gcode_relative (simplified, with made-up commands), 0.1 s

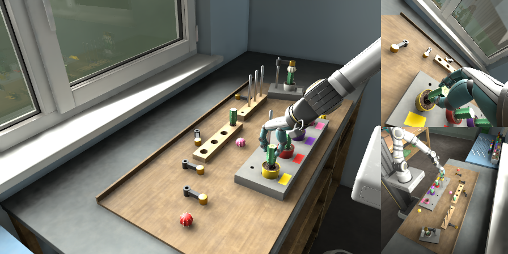R 382 204 122, 1 0 -100, 96 -26 0, 20, tips 13 23 104, 20 55 105, 6 56 105. Base. Camera 149 877 615, 51 -69 -52, -82 -57 -5

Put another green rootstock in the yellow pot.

G91 G1 X0.0 Y0.0 Z-2.4 A0.0 B0.0 C0.0 S5.1
